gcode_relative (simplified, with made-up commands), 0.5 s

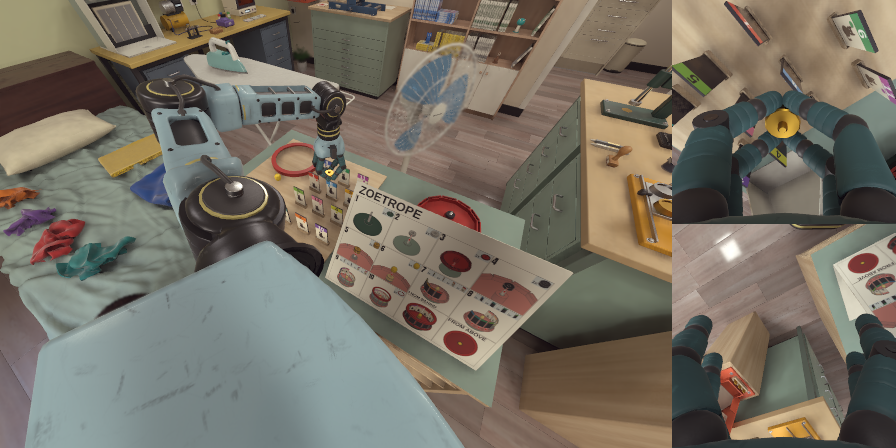R 418 -215 355, 0 0 -100, 0 100 0, 112, tips 19 -66 131, 19 66 131, -19 66 131, -19 -66 131. L 356 539 144, 0 1 -100, 98 -22 -1, 0, tips 19 6 130, 19 -9 130, -19 -9 130, -19 6 130. Base. Head 59 54. Camera 91 64 622, 30 50 -81, 85 -52 0

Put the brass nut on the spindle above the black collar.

T2 G91 G1 X65.7 Y-71.2 Z-0.9 A0.0 B0.1 C20.6 S0.0
T2 M100 (thumb) -0.9 2.0 0.9
T2 M100 (index) 0.0 -1.5 0.9
T2 M100 (middle) 0.0 -2.5 1.0
T2 M100 (ring) 0.0 3.0 1.5
